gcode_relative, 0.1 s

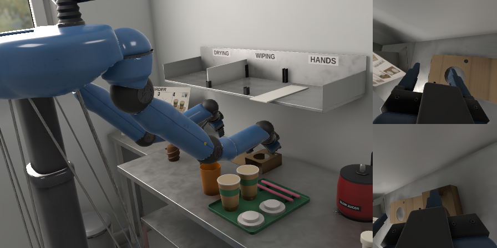R 788 -45 70, 62 40 -68, 1 -86 -50, 0. L 738 261 115, 52 50 -69, 1 -82 -58, 74. Base. Camera -349 -1077 724, 54 78 -31, 80 -59 -10

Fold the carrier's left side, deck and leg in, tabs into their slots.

T1 G91 G1 X0.0 Y0.0 Z0.0 A0.0 B0.0 C0.0 S0.4
T2 G91 G1 X-0.8 Y7.2 Z-11.4 A-3.6 B-0.1 C-0.2 S80.6
